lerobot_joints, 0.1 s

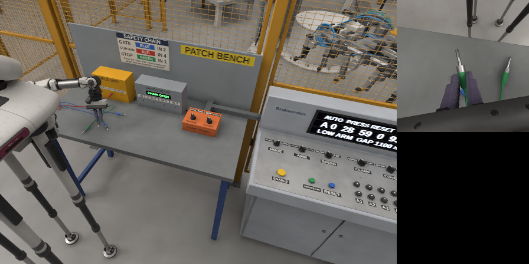R joints -56 91 79 129 -123 -95 81, 518 -90 989, -39 -16 -91, -39 92 0, 12. Torso joints 642. Base. Camera -384 -934 1994, 69 18 -70, 29 -96 4
{"j1.pos": -55.7, "j2.pos": 91.4, "j3.pos": 78.8, "j4.pos": 128.7, "j5.pos": -122.9, "j6.pos": -94.5, "j7.pos": 80.7, "grip.pos": 11, "t1.pos": 641.8, "forward.pos": 0.0, "left.pos": 0.0, "turn_left.pos": 0.0}

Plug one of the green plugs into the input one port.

{"j1.pos": -56.7, "j2.pos": 94.6, "j3.pos": 77.6, "j4.pos": 127.2, "j5.pos": -124.7, "j6.pos": -88.9, "j7.pos": 70.2, "grip.pos": 0, "t1.pos": 640.5, "forward.pos": 0.1, "left.pos": 0.0, "turn_left.pos": 0.0}
